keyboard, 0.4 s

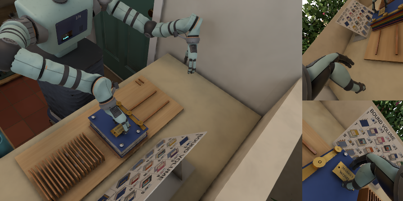R -48 752 448, 1 100 0, 72 -1 -69, 43, tips 13 11 105, 20 67 106, 6 67 106. L 255 690 774, 0 100 0, -19 0 98, 60, tips 13 -3 104, 18 -76 105, 4 -76 105. Base. Camera 858, 8 78 62, 99 -10 0

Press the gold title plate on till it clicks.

R> d3 s3 z3 thumb 0 1 0 L> x1
